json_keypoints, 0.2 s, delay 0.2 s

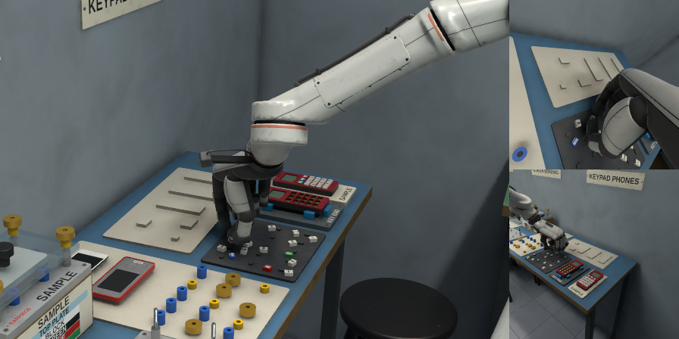R 652 96 19, 1 0 -100, 73 -69 1, 6, tips 24 47 154, 25 86 157, 9 62 106, -14 57 94, -31 56 85. Base. Camera 42 1292 705, 40 -83 -38, -89 -45 5
{"arm": {"points": [650.8, 95.6, 138.8, 642.7, 104.6, 18.7, 661.3, 87.0, 18.9], "thumb": [24.3, 47.0, 154.5], "index": [25.2, 86.2, 156.6], "middle": [9.0, 61.5, 105.7], "ring": [-14.2, 56.9, 93.7], "little": [-30.5, 55.6, 84.6]}, "base": [0.0, 0.0, 0.000]}

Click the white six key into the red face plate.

{"arm": {"points": [652.0, 88.7, 128.7, 643.8, 97.8, 8.6, 662.2, 80.0, 8.7], "thumb": [24.6, 47.9, 154.5], "index": [25.4, 86.5, 156.7], "middle": [9.0, 61.7, 106.0], "little": [-30.1, 55.7, 84.7]}, "base": [0.1, 0.0, 0.000]}
